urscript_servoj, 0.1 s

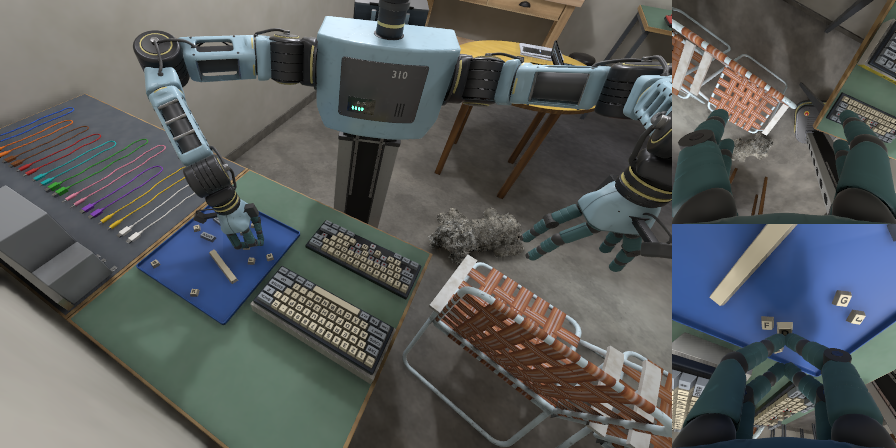R joints 104 71 -123 113 -80 63 26, 408 -265 65, -4 25 -97, -98 -17 0, 0, tips 19 -5 131, 19 8 131, -19 6 131, -19 -5 131. L joints 121 58 -105 86 -75 102 -62, 497 339 298, 0 0 -100, 0 -100 0, 112, tips 19 66 131, 19 -66 131, -19 -66 131, -19 66 131. Torso joints 702. Base. Camera 834 -35 688, -64 -4 -77, -13 99 6
servoj([1.8152, 1.2409, -2.1396, 1.9779, -1.3942, 1.1064, 0.4564]) # right
rq_move(255) # right
set_thumb([0.019, -0.005, 0.131]) # right
set_index([0.019, 0.008, 0.131]) # right
set_middle([-0.019, 0.006, 0.131]) # right
set_ring([-0.019, -0.005, 0.131]) # right
servoj([2.1036, 1.0085, -1.8374, 1.5033, -1.3049, 1.7780, -1.0859]) # left
rq_move(0) # left
set_thumb([0.019, 0.066, 0.131]) # left
set_index([0.019, -0.066, 0.131]) # left
set_middle([-0.019, -0.066, 0.131]) # left
set_ring([-0.019, 0.066, 0.131]) # left
set_torso([0.702])
set_base([0.000, 0.000, 0.0000])

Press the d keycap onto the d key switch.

servoj([1.7951, 1.0245, -2.1068, 2.0359, -1.3702, 1.0784, 0.4748]) # right
set_thumb([0.019, 0.011, 0.122]) # right
set_index([0.019, -0.017, 0.116]) # right
set_middle([-0.019, -0.018, 0.117]) # right
set_ring([-0.019, 0.019, 0.116]) # right
servoj([2.1045, 1.0087, -1.8369, 1.5027, -1.3042, 1.7788, -1.0865]) # left
